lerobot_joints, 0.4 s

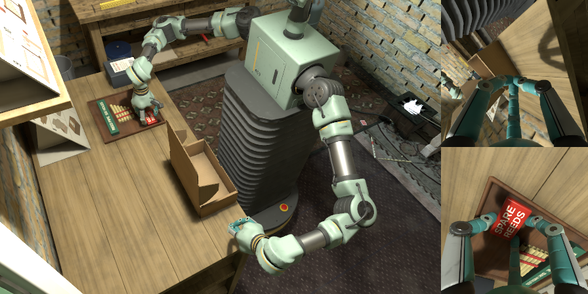R joints 65 47 -76 100 106 -106 84, 488 -268 824, 0 0 -100, 100 1 0, 50, tips 0 -43 148, 24 15 150, -24 15 150. L joints 28 64 -25 86 147 -108 -49, 422 371 893, -2 -71 -71, 2 71 -71, 0, tips 0 6 146, 6 -6 147, -7 -6 147. Torso joints 361. Base. Camera 732 675 1860, -35 -50 -79, -87 49 7
{"right_j1.pos": 64.8, "right_j2.pos": 47.3, "right_j3.pos": -76.4, "right_j4.pos": 99.7, "right_j5.pos": 105.9, "right_j6.pos": -106.1, "right_j7.pos": 83.6, "right_grip.pos": 35, "right_thumb_x.pos": 0.0, "right_thumb_y.pos": -42.5, "right_thumb_z.pos": 148.3, "right_index_x.pos": 23.7, "right_index_y.pos": 14.5, "right_index_z.pos": 149.9, "right_middle_x.pos": -24.1, "right_middle_y.pos": 14.8, "right_middle_z.pos": 150.2, "left_j1.pos": 27.9, "left_j2.pos": 64.5, "left_j3.pos": -24.5, "left_j4.pos": 85.8, "left_j5.pos": 146.5, "left_j6.pos": -108.1, "left_j7.pos": -49.1, "left_grip.pos": 0, "left_thumb_x.pos": 0.0, "left_thumb_y.pos": 5.5, "left_thumb_z.pos": 146.2, "left_index_x.pos": 6.4, "left_index_y.pos": -5.8, "left_index_z.pos": 146.7, "left_middle_x.pos": -6.6, "left_middle_y.pos": -5.7, "left_middle_z.pos": 147.1, "t1.pos": 361.0, "forward.pos": 0.0, "left.pos": 0.0, "turn_left.pos": 0.0}

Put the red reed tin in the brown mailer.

{"right_j1.pos": 71.4, "right_j2.pos": 48.2, "right_j3.pos": -78.2, "right_j4.pos": 104.3, "right_j5.pos": 113.3, "right_j6.pos": -110.7, "right_j7.pos": 89.8, "right_grip.pos": 25, "right_thumb_x.pos": 0.0, "right_thumb_y.pos": -36.9, "right_thumb_z.pos": 147.6, "right_index_x.pos": 21.0, "right_index_y.pos": 10.1, "right_index_z.pos": 149.2, "right_middle_x.pos": -21.5, "right_middle_y.pos": 10.4, "right_middle_z.pos": 149.3, "left_j1.pos": 27.8, "left_j2.pos": 64.5, "left_j3.pos": -24.4, "left_j4.pos": 85.9, "left_j5.pos": 146.6, "left_j6.pos": -108.0, "left_j7.pos": -49.2, "left_grip.pos": 0, "left_thumb_x.pos": 0.0, "left_thumb_y.pos": 1.8, "left_thumb_z.pos": 145.2, "left_index_x.pos": 2.5, "left_index_y.pos": -2.6, "left_index_z.pos": 144.6, "left_middle_x.pos": -0.7, "left_middle_y.pos": -3.2, "left_middle_z.pos": 144.1, "t1.pos": 361.0, "forward.pos": 0.1, "left.pos": -0.1, "turn_left.pos": 0.0}
